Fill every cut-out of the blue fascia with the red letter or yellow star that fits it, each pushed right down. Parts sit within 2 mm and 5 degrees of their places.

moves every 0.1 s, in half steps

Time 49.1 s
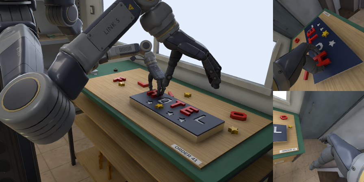C522 R534549385508599507600493496096t515488623i521606624m504606625r487607622l472604602e460542331 L527615524498600499440500580045t515484624i524424626m506424625r490458556l478458551e440577539

L497504501
hold
Lt503480496r500499499
hold
L497502501
L497500501
L494500501
hold
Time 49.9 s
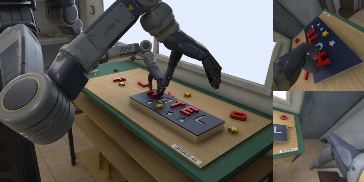C522 R534549385508599507600493496096t515488623i521606624m504606625r487607622l472604602e460542331 L526615524498600499440500580045t516483624i524424626m506424625r490457556l478458551e440577539

L496502500
L498504499
hold
hold
hold
L497500501
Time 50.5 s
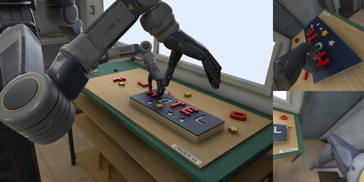C522 R534549385508599507600493496096t515488623i521606624m504606625r487607622l472604602e460542331 L526616524498600499440500580045t515483624i524424626m506424625r490457556l478458551e439578539

L497504501
hold
hold
Lt501485498i500508499m500507499
L498498499t500495500i500503500m500502500
Lt500501500i500499500m500499500e502496508
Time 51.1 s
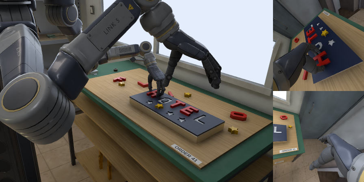C522 R534549385508599507600493496096t515488623i521606624m504606625r487607622l472604602e460542331 L526616524498600499440500580046t515485625i524423626m506423626r490457556l478458551e439578539

Lt500502500i500498500m500498500
L497496501t500503500i500496500m500496500
L497494501t500503500i500496500m500496500
L497488501t500503500i500496500m500496500r500501504l500501502
L497482501500498500500r500501503l501502505
